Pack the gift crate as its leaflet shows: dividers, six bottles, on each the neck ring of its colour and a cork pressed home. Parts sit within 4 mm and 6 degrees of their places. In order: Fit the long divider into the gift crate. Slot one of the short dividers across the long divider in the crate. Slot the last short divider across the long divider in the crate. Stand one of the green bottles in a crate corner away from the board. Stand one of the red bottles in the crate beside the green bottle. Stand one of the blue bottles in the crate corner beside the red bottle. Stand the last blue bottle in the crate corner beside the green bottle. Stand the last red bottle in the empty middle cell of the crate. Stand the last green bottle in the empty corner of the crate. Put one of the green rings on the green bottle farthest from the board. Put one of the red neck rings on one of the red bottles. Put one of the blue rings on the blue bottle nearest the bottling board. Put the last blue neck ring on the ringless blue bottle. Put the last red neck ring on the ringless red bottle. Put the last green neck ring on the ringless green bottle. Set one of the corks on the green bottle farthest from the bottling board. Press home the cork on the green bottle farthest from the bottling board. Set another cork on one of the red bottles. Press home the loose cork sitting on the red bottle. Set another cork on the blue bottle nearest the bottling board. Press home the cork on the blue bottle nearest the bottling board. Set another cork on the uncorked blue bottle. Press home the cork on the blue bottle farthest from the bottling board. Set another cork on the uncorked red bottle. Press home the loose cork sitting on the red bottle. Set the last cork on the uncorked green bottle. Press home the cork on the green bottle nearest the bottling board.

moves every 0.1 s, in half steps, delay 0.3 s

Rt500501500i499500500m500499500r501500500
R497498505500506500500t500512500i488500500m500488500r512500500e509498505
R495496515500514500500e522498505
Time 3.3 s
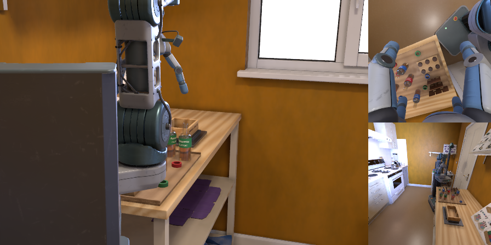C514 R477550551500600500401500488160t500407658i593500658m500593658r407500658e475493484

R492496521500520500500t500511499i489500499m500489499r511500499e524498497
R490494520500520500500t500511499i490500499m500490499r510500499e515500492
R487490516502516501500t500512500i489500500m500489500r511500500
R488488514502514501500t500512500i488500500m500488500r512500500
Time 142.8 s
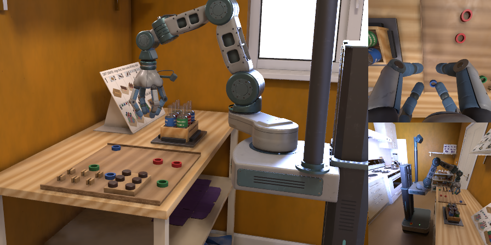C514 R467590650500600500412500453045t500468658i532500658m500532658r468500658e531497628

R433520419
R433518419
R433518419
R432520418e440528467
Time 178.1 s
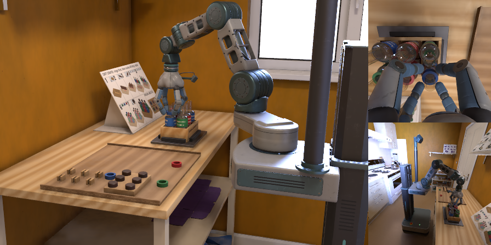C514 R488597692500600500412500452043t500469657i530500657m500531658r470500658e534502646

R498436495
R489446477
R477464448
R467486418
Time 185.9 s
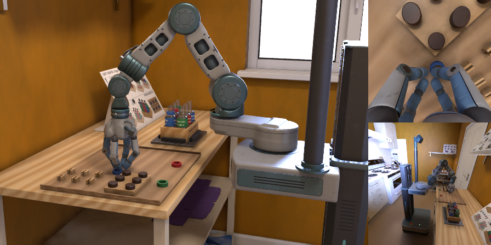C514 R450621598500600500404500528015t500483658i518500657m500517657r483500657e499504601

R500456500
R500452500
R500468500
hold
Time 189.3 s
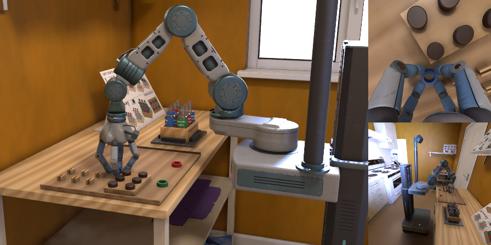C514 R447623593500600500400500503035t500473657i527500657m500527658r473500657e497505598

Rt500505497r508500496
hold
R502502501
R502500501
R502496501
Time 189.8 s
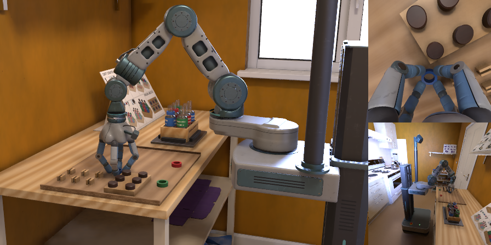C514 R447624593500600500400500503030t500475657i524500657m500524657r475500657e497505598

R502494501
R500490500
R500486500
R499480502
R502466505500498500500
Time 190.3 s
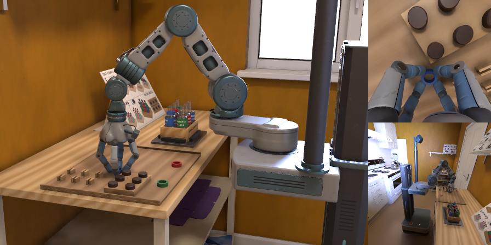C514 R448623593500600500400500503030t500475657i524500657m500524657r475500657e497505598

R507454513500494500500
R518440536500492500500
R530434560500490500500
R540442581500490500500
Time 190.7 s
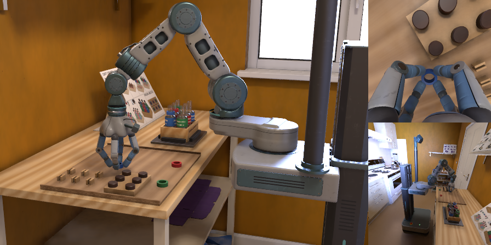C514 R448617594500600500400500501030t500475657i524500657m500524657r475500657e500503599

R546454591501490498500
R548464596501488498500
R547470598501488498500
R549472599501490498500
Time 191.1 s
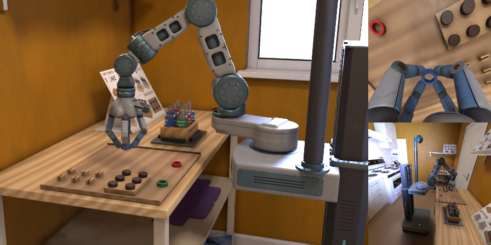C514 R454605607499600500400499494030t500475657i524500657m500524657r475500657e512498606

R549472599500490500500e551494546
R549472599500490500500e548496542
R549472599500490500500e543498535
R548472596501490498500e537500532
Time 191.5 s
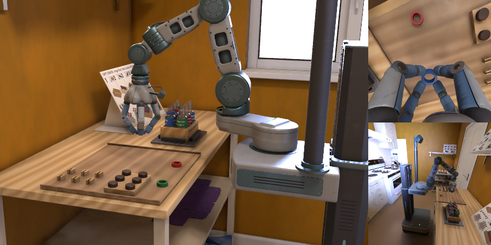C514 R465598628500600500401500486030t500475657i524500657m500524657r475500657e524495614

R549472599501490498500
R550472600500490500500
R549472599500490500500
R547472598503490499500
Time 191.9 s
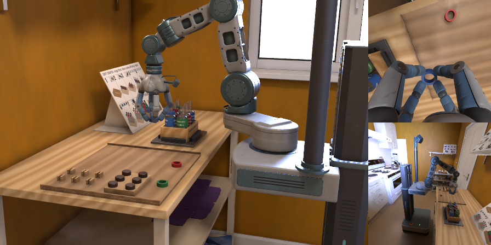C514 R475592649500600500402500478030t500475657i524500657m500524657r475500657e534495623

R547474598503490499500
R549476599500490500500
R550476600500490500500
R549478599501490498500
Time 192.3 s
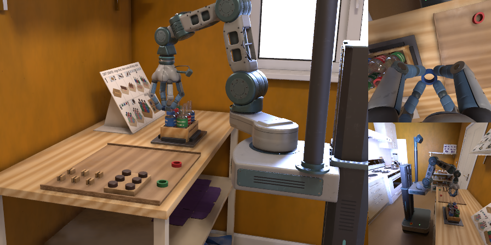C514 R485586670500600500404500471030t500475657i524500657m500524657r475500657e540495630

R549480599503490499500
R549482599502490501500
R549486599500490500500
R543500587500488500500
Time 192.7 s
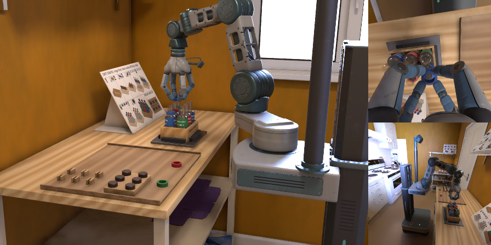C514 R496581691500600499407500464030t500475657i524500657m500524657r475500657e543497638

R534516569503490499500
R519528541503492499500
R505532516502492501500
R501522503
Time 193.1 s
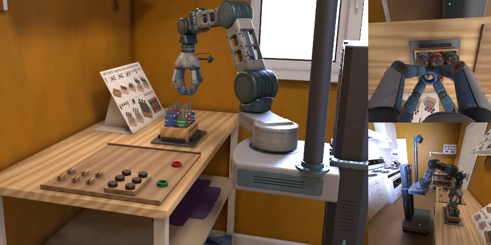C514 R505579708500600499410499457030t500475657i524500657m500524657r475500657e544501650

hold
hold
hold
R498500499
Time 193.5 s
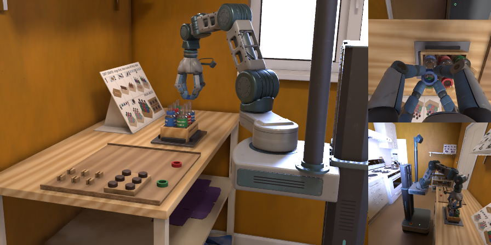C514 R507585714500600500412499452030t500475657i524500657m500524657r475500657e544503654

hold
R499502497
R500504496
R500508496
R499510497t500504499i493499497r507499497
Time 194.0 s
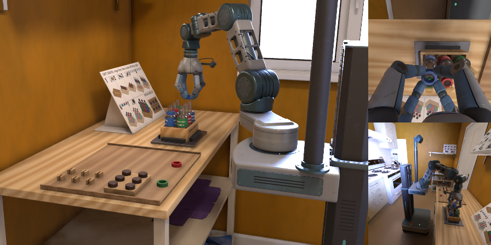C514 R507585714500600500412500452030t500475657i524500657m500524657r475500657e544503654

R500512500
R500512500
R500512500
R500512500
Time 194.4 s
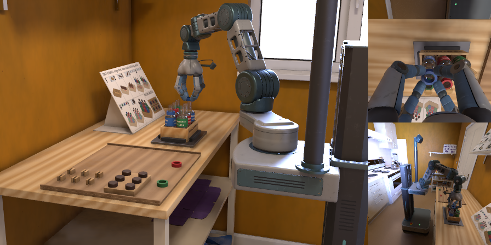C514 R507587713500600500412500452030t500475657i524500657m500524657r475500657e544503653

R500512500
R500510500
R500510500
R500512500
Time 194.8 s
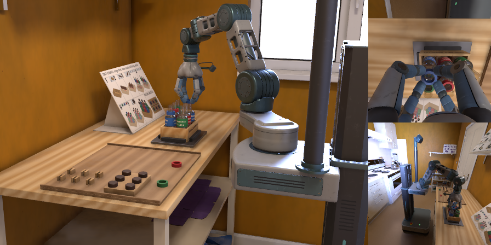C514 R507589713500600500412500452030t500475657i524500657m500524657r475500657e544503654

R500512500
R500512500
R500512500
R500512500
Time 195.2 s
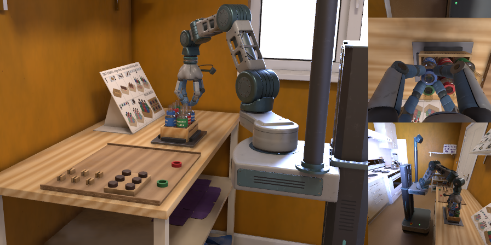C514 R507592713500600500412500452030t500475657i524500657m500524657r475500657e544504655

R500512500
R500510500
R500510500
R500512500
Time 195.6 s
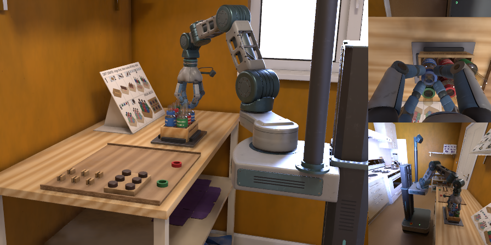C514 R507594713500600500412500452030t500475657i524500657m500524657r475500657e543504655

R500510500
R500506500
Ri493499497r507499497
Ri493499497r507499497
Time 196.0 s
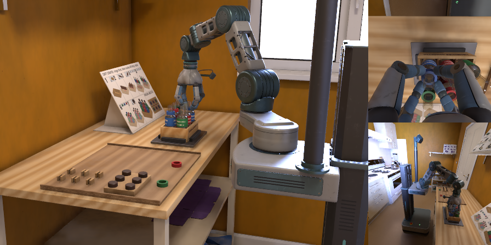C514 R507597713500600500412500452030t500475657i524500657m500524657r475500657e543505656

R500500500i493499497r507499497
Ri493499497r507499497
Ri493499497r507499497
Ri493499497r507499497
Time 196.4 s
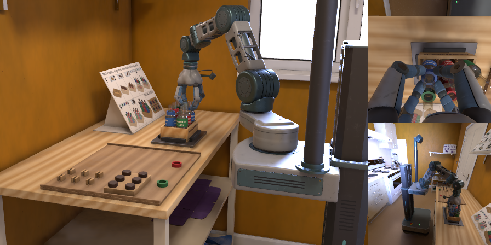C514 R507597713500600500412500452030t500475657i524500657m500524657r475500657e543505656

Ri493499497r507499497
Ri493499497r507499497
Rt500502499i496499499m500496499r504499499
Rt500501500i499500500m500499500r501500500
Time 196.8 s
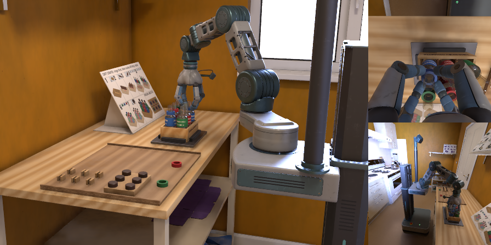C514 R507597713500600500412500452030t500475657i524500657m500524657r475500657e543505656

Rt500498500i502500500m500502500r498500500
Rt500496500i504500500m500504500r496500500
Rt500495500i504500500m500504500r496500500
Ri504500500m500504500r497500500
Rm500503500
Rt500499500i502500500m500503500r499500500
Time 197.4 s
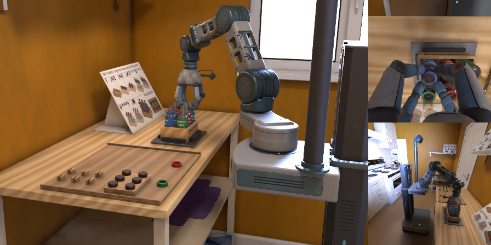C514 R507597713500600500412500452036t500472657i527500657m500527657r472500657e543505656

R500490500
R501470498i501500500r499500500
R499450497
R499438497
R498440481
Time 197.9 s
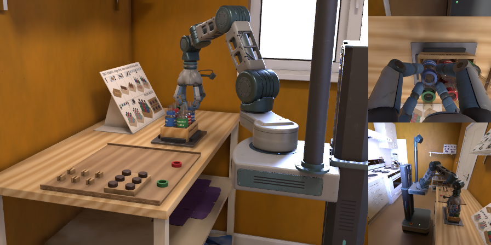C514 R507596713500600500412500452043t500469657i531500657m500531658r469500657e543505656

R494456450
R490474419
R488490400
R486500390
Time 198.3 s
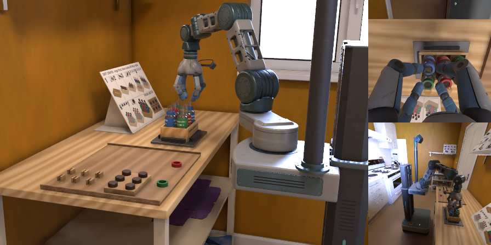C514 R507584712499600500412500453044t500469657i531500657m500531658r469500657e545502652

R488506386
R488510386
R487514388
R486518390
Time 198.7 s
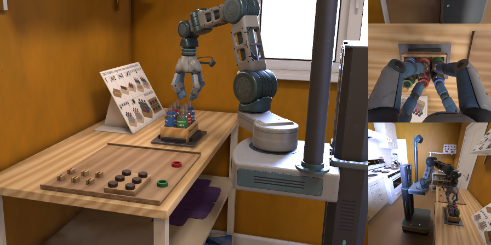C514 R505581692499600501412500452044t500469657i531500657m500532658r469500657e549496638

R486522390
R486524390
R486526390
R488530391
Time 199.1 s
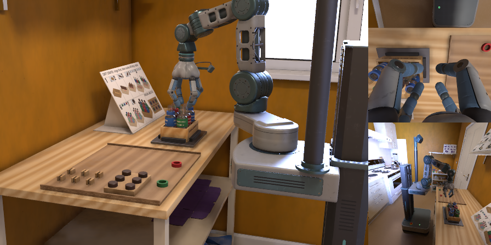C514 R502584671499600501412500452044t500469657i531500657m500532658r469500657e554493624

R487532393e511504483
R487534393e506502501
R489536393e497500514
R488540400e484498519
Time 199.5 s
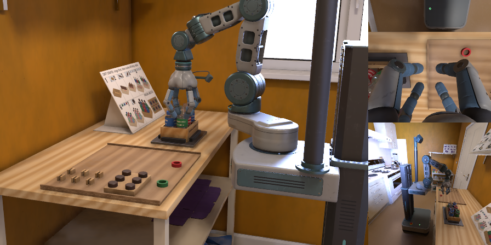C514 R499590645500600501412500453044t500469657i531500657m500532658r469500657e558493616

R488544409e466496519
R492544427e456496511
R497540453e459496506
R497530479e470500502
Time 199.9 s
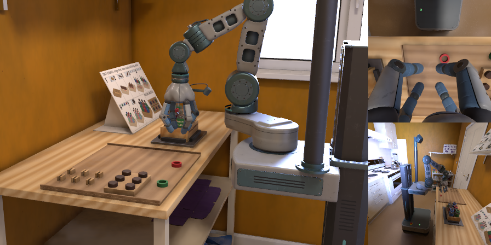C514 R497598623500600501412500453044t500469657i531500657m500532658r469500657e558494617

R498516495497500501500
R498504499
hold
hold
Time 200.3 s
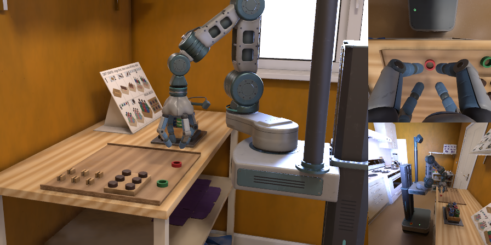C514 R496606612500600501412501452044t500469657i531500657m500532658r469500657e549493619

R499516502
R499536502
R498554504e451510504
R498560504e445516506
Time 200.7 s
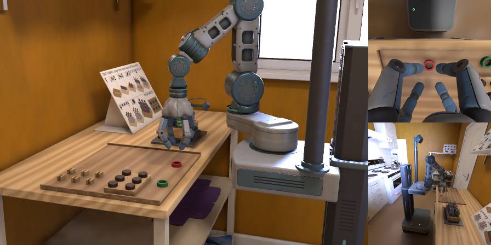C514 R496607612500600500412500452044t500469657i531500657m500532658r469500657e549493619

R501552503e455516500
R498538499e470514498
R501528498e482514500
R502520501e488512501
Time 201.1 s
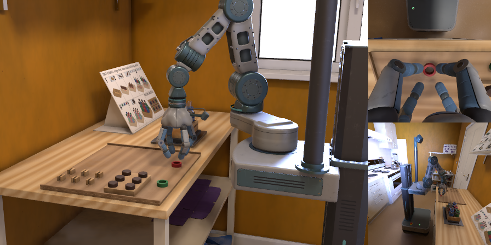C514 R495617612500600500412500452044t500469657i531500657m500532658r469500657e539495619

R500510500
hold
hold
Rt500504500i496500500m500495500r504500500
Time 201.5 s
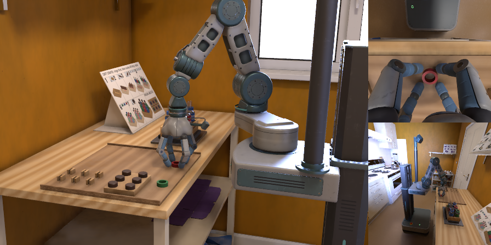C514 R495623612500600500412500452044t500469657i531500657m500532658r469500657e534498619

hold
Rt500505500i496500500m500495500r504500500
Rt500505500i496500500m500495500r504500500
Ri496500500m500495500r504500500
Rt500505500i496500500m500495500r504500500
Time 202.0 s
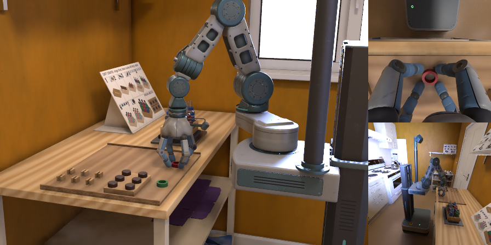C514 R495623612500600500412500452039t500471657i529500657m500529657r471500657e534498619

Rt500501499i498500499m500497499r502500499
Rt500504498i494500497m500493497r506500497
Ri492500497m500492496r507500497
Ri493500497
hold
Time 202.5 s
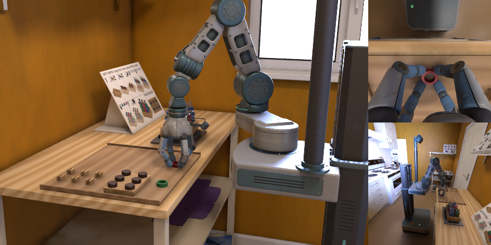C514 R495623612500600500412500452031t500475657i526500657m500525658r474500657e535498619

R502498501
R500494500
R500492500
R500488500e518502505
R500484500
